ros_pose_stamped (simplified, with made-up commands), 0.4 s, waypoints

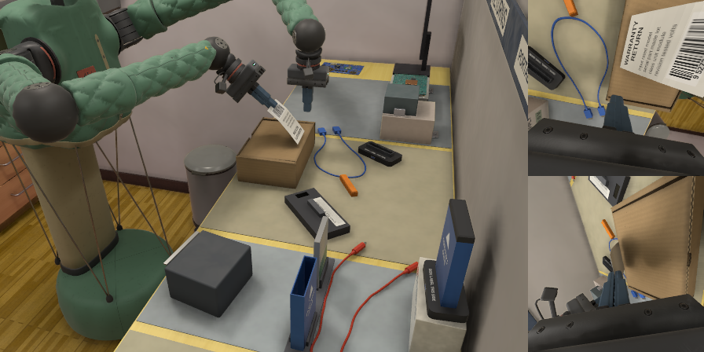R 792 -20 184, 76 9 -65, -64 -8 -76, 0. L 861 82 144, 0 0 -100, -99 -11 0, 0. Base. Camera 1277 -1110 711, -36 76 -54, 91 41 -4
right_pose: {position: {x: 0.7917, y: -0.0196, z: 0.1844}, orientation: {x: -0.680, y: 0.600, z: -0.279, w: 0.315}}
right_gripper: {position: 0.0002}
left_pose: {position: {x: 0.8614, y: 0.0824, z: 0.1444}, orientation: {x: 0.745, y: -0.668, z: -0.001, w: 0.002}}
left_gripper: {position: 0.0000}
base: {forward: 0.0000, left: 0.0000, turn_left: 0.000}

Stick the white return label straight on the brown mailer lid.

right_pose: {position: {x: 0.7758, y: -0.0219, z: 0.1528}, orientation: {x: -0.680, y: 0.600, z: -0.280, w: 0.315}}
right_gripper: {position: 0.0000}
left_pose: {position: {x: 0.8586, y: 0.0474, z: 0.1309}, orientation: {x: 0.744, y: -0.668, z: 0.002, w: 0.000}}
base: {forward: -0.0010, left: 0.0005, turn_left: 0.000}
